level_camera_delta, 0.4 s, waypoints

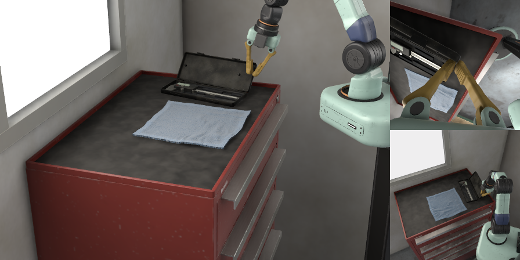R 163 622 1791, -26 97 3, 91 25 -33, 2. Camera 693, 0 41 91, 100 1 0

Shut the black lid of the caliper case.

R489492469559499480498
